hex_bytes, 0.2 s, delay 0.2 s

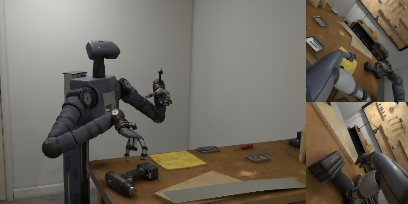R -68 518 1501, 0 88 -48, 78 -29 -55, 70, tips 15 4 125, 24 89 125, 6 89 125, -10 40 66, -22 39 59. L 26 348 1970, -52 23 -82, -85 -20 48, 96, tips 15 12 123, 23 -106 124, 6 -106 125, -10 -40 66, -21 -39 60. Camera 612, 0 18 98, 100 -2 0

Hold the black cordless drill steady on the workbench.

81D8019078FF854811455800800800800800800800800800800800800800800800800800800800800800000800800800800800800800800800800800800800800800
